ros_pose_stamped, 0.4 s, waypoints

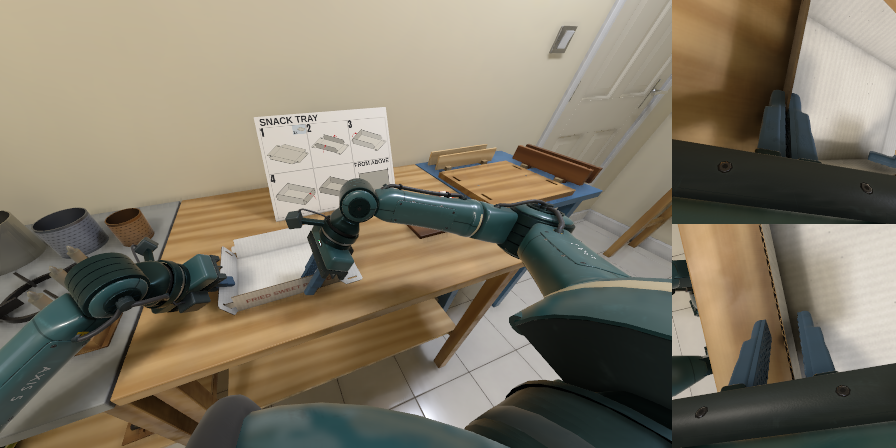R 400 -94 33, 4 47 -88, 100 -7 0, 25. L 469 67 30, 46 -44 -77, -4 -88 47, 1. Base. Camera 109 -33 420, 72 -30 -62, -39 -92 0
right_pose: {position: {x: 0.4001, y: -0.0935, z: 0.0331}, orientation: {x: -0.708, y: -0.663, z: -0.180, w: 0.165}}
right_gripper: {position: 0.0254}
left_pose: {position: {x: 0.4691, y: 0.0668, z: 0.0295}, orientation: {x: 0.941, y: 0.036, z: 0.235, w: 0.240}}
left_gripper: {position: 0.0013}
base: {forward: 0.0000, left: 0.0000, turn_left: 0.000}

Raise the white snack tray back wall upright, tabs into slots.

right_pose: {position: {x: 0.4413, y: -0.0961, z: 0.0797}, orientation: {x: -0.708, y: -0.663, z: -0.180, w: 0.164}}
right_gripper: {position: 0.0324}
left_pose: {position: {x: 0.4690, y: 0.0670, z: 0.0294}, orientation: {x: 0.941, y: 0.036, z: 0.235, w: 0.240}}
left_gripper: {position: 0.0004}
base: {forward: 0.0000, left: 0.0001, turn_left: 0.000}
